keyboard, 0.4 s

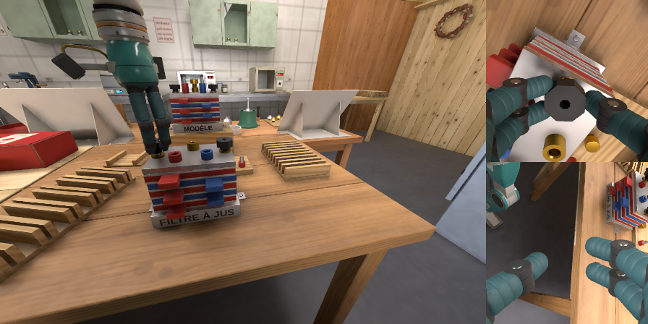R 285 -28 -29, -69 68 25, -28 -57 77, 30, tips 0 -24 145, 12 23 147, -12 23 146. L -164 99 283, 1 100 1, -63 0 78, 23, tips 0 21 145, 12 -19 146, -12 -20 146. Base. Head 28 27. Camera 253, 0 45 89, 100 0 0

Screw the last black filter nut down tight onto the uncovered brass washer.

L> s1 i1 e48 x15
